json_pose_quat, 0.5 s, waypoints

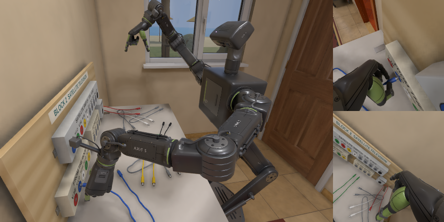R 431 -272 457, 0 0 -100, 100 0 0, 72, tips 15 -12 123, 15 105 124, 6 44 75, -10 40 66, -21 39 60. L 642 244 68, 38 -53 -76, -17 -84 51, 2, tips 17 -34 107, 18 -57 108, 7 -45 62, -10 -43 56, -22 -42 51. Base. Camera 478 693 574, -20 -87 -45, -98 21 3
{"right": {"position": [0.431, -0.272, 0.457], "rotation": [0.001, -0.707, -0.707, 0.000], "gripper": 0.072, "thumb": [0.015, -0.012, 0.123], "index": [0.015, 0.105, 0.124], "middle": [0.006, 0.044, 0.075], "ring": [-0.010, 0.040, 0.066], "little": [-0.021, 0.039, 0.060]}, "left": {"position": [0.642, 0.244, 0.068], "rotation": [0.277, 0.937, -0.027, 0.210], "gripper": 0.002, "thumb": [0.017, -0.034, 0.107], "index": [0.018, -0.057, 0.108], "middle": [0.007, -0.045, 0.062], "ring": [-0.010, -0.043, 0.056], "little": [-0.022, -0.042, 0.051]}, "base": [0.000, 0.000, 0.000]}

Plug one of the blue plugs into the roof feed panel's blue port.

{"right": {"position": [0.432, -0.273, 0.457], "index": [0.015, 0.106, 0.124], "little": [-0.020, 0.039, 0.060]}, "left": {"position": [0.644, 0.243, 0.070], "gripper": 0.000, "thumb": [0.017, -0.041, 0.107], "index": [0.019, -0.051, 0.108], "middle": [0.006, -0.043, 0.074], "ring": [-0.010, -0.040, 0.066], "little": [-0.021, -0.039, 0.060]}}
